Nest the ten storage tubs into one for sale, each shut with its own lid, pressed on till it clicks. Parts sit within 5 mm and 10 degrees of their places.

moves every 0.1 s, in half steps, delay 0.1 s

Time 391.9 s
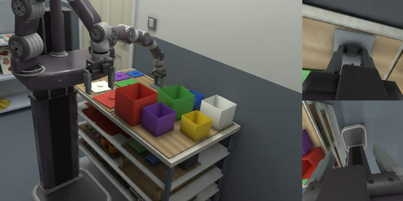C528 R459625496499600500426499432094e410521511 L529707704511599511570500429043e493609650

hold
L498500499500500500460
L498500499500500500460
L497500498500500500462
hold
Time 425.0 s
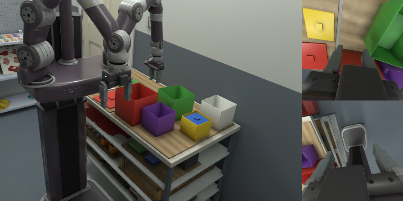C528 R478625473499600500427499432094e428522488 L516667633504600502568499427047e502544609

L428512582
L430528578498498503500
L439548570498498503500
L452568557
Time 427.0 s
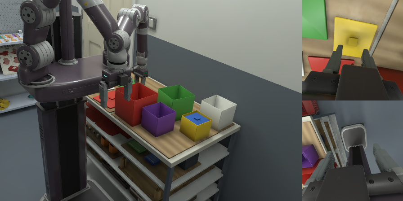C528 R478625473499600500427499432094e428522488 L495693657500600500570500428047e488571632

L499500497
L499512497
L499526497
L499540497
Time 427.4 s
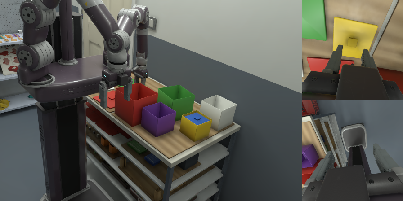C528 R478625473499600500427499432094e428522488 L495696657500600499570500428047e489573632

L500546500
L499542497
L499534497
L498524499
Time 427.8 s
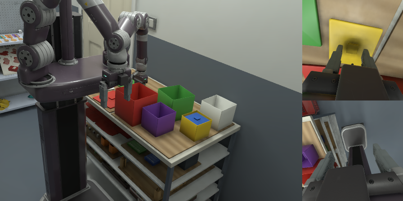C528 R478625473499600500427499432094e428522488 L495704657500600499570500428047e489580634

L498516499
L498508499
hold
L501498498501500498460
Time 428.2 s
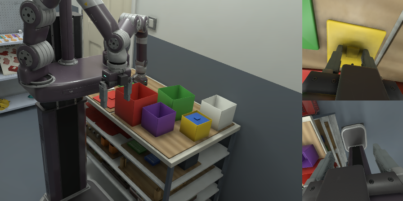C528 R478625473499600500427499432094e428522488 L495708657500600500570500428047e489584635

L501498498500500500460
L499498497500500500468
hold
hold
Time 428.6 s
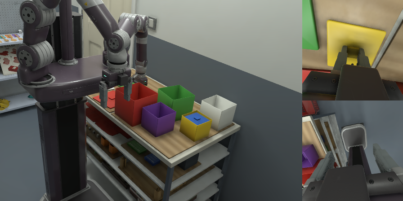C528 R478625473499600500427499432094e428522488 L495708657500600500570500429027e489584634

hold
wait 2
L498480499
L498460499
L499434497
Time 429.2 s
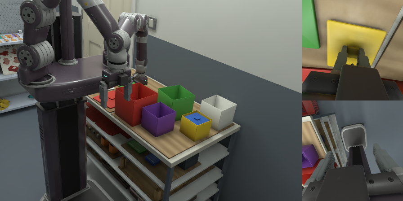C528 R478625473499600500427499432094e428522488 L495705657500600500570500428027e489583634

L499414497
L499398497
L502392494
L511392483
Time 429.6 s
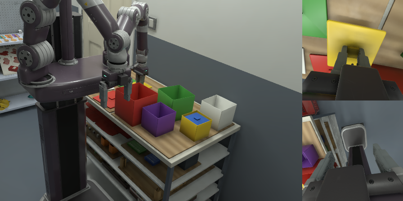C528 R478625473499600500427499432094e428522488 L495686657500600500570500429027e488567631

L520398470
L532414452499502502500
L545432436
L554456423498502499500
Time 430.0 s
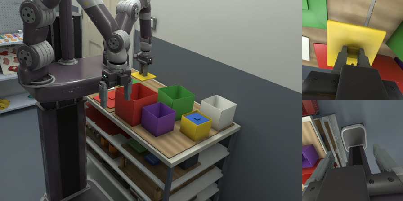C528 R478625473499600500427499432094e428522488 L501666650500600501569501428027e489549620

L560474415498502499500
L562488412498504499500
L563496410
Re500502500 L563498407498502499500e552488455
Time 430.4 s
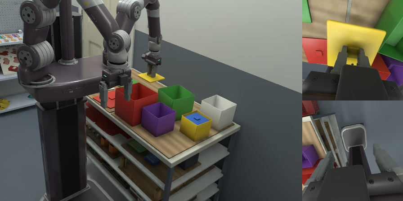C528 R478625473499600500427499432094e428522488 L514662632499600501568501426027e497541609

L564498408498502499500
L563500410498504499500
L563500407
L563498407499502497500
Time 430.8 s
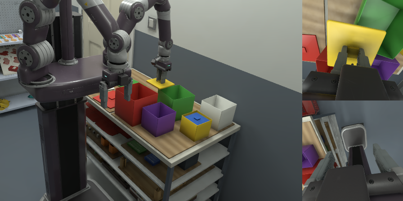C528 R478625473499600500427499432094e428522488 L528662613499600501566501425027e508539598

L564498408499502497500
L563498410498504499500
L563500410
L561502409497502498500
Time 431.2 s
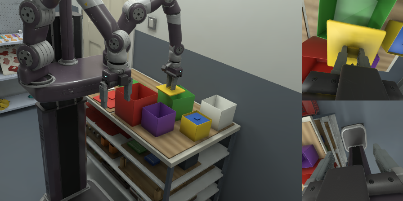C528 R478625473499600500427499432094e428522488 L541662594499600501565502424027e517539584

L563502410497502498500
L562510412498504499500
L556522417
L545534434
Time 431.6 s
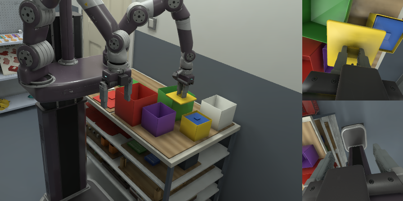C528 R478625473499600500427499432094e428522488 L555664576499600501563502423027e525542571

L531542454
L518540473
L507530490
L499516497499502497500
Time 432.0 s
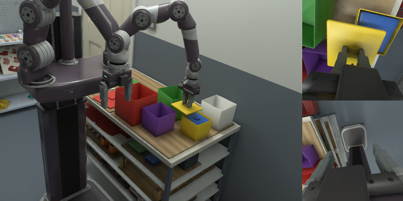C528 R478625473499600500427499432094e428522488 L561672567499600501563501422027e532551565

hold
L498498499
hold
hold
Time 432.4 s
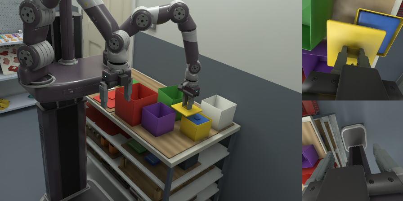C528 R478625473499600500427499432094e428522488 L561674567500600501562500422027e533552565

hold
L496496502
hold
hold
L497498501
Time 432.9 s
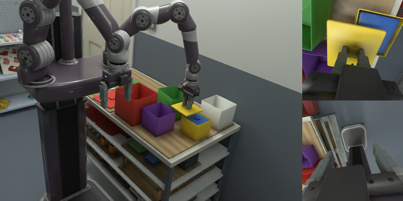C528 R478625473499600500427499432094e428522488 L561674568500600501562500422027e533552565

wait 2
L513496495
L531496487
L548498479
L558502474
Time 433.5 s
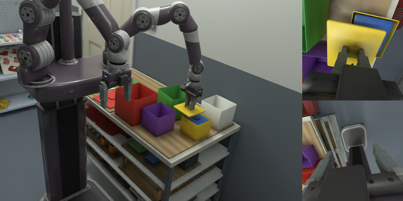C528 R478625473499600500427499432094e428522488 L568674565500600501562501422027e535555563

L549516478
L533526486498500499500
L516528494
L504522498
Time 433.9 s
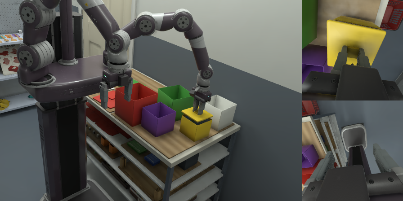C528 R478626473499600500427499432094e428522488 L576678562499600500563501422027e538561561

L497516501
L497512501
L497512501
L498510499
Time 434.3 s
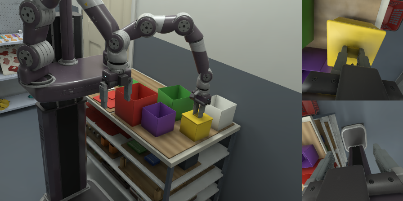C528 R478625473499600500427499432094e428522488 L576682562500600500562500422027e540564561

hold
L497500501
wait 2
L497508501
L497514501
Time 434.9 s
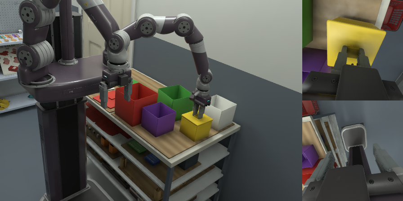C528 R478625473499600500427499432094e428522488 L576683562500600500563500422027e540566561

L497522501
L497528501
hold
hold
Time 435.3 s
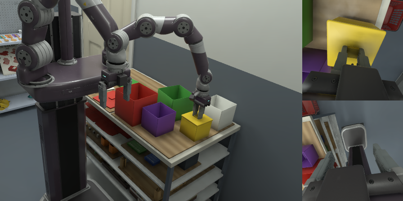C528 R477625473499600500427499432094e428522488 L576683562500600500563500422027e541567561

hold
L499508502
L497486501
L497448501
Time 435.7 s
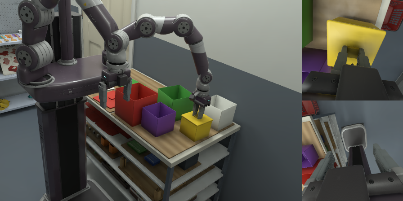C528 R478626473499600500427499432094e428522488 L576683562500600500562500422027e540566561

L498406499
L493386500
L489382498
L480394494
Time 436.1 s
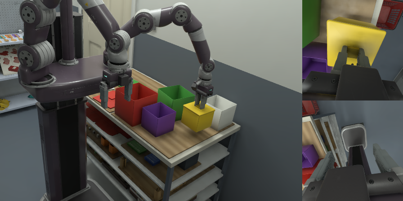C528 R478625473499600500427499432094e428522488 L576662562500600500562500422027e533550561

L466416489
L444440484500498500500
L422458476
L404474471500498500500
